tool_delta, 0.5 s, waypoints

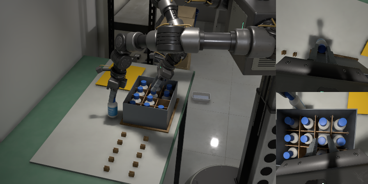R 93 858 1452, -45 89 0, 0 0 100, 33. L -99 868 1366, -20 98 6, 27 0 96, 26. Base. Camera 1824, 1 52 85, 100 -2 0

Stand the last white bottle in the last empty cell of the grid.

R554576488512489473517 L503504420500500500491 B500500500
